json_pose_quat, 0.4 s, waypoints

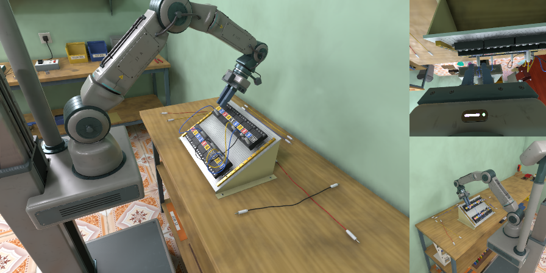R 527 52 180, -58 -1 -81, 2 -100 1, 17. Base. Camera 124 -675 564, 35 76 -55, 91 -41 1
{"arm": {"position": [0.527, 0.052, 0.180], "rotation": [0.005, 0.952, 0.006, -0.307], "gripper": 0.017}, "base": [0.000, 0.000, 0.000]}

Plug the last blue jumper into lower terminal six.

{"arm": {"position": [0.578, 0.102, 0.228], "rotation": [0.029, 0.971, 0.112, -0.209], "gripper": 0.024}}
